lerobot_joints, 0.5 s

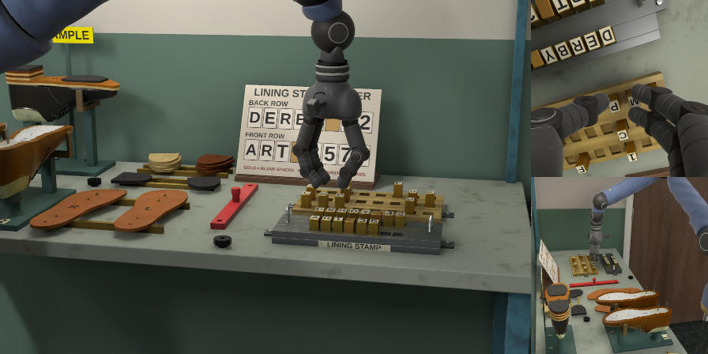R joints 4 122 -27 107 -59 24 45, 483 -785 884, 0 0 -100, 49 87 0, 24, tips 0 -24 177, 15 22 178, -15 22 178. Torso joints 532. Base. Camera -1084 -784 1294, 96 7 -25, 7 -100 -1
{"j1.pos": 3.7, "j2.pos": 122.1, "j3.pos": -26.8, "j4.pos": 107.4, "j5.pos": -59.0, "j6.pos": 23.6, "j7.pos": 44.6, "grip.pos": 15, "thumb_x.pos": 0.0, "thumb_y.pos": -23.7, "thumb_z.pos": 176.7, "index_x.pos": 15.2, "index_y.pos": 22.5, "index_z.pos": 177.7, "middle_x.pos": -15.2, "middle_y.pos": 22.3, "middle_z.pos": 177.9, "t1.pos": 531.8, "forward.pos": 0.0, "left.pos": 0.0, "turn_left.pos": 0.0}

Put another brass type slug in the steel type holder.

{"j1.pos": -4.3, "j2.pos": 116.4, "j3.pos": -11.3, "j4.pos": 104.4, "j5.pos": -67.5, "j6.pos": 21.1, "j7.pos": 97.8, "grip.pos": 15, "thumb_x.pos": 0.0, "thumb_y.pos": -23.8, "thumb_z.pos": 176.7, "index_x.pos": 15.2, "index_y.pos": 21.7, "index_z.pos": 177.6, "middle_x.pos": -15.2, "middle_y.pos": 22.9, "middle_z.pos": 177.8, "t1.pos": 530.8, "forward.pos": 0.0, "left.pos": 0.0, "turn_left.pos": 0.0}
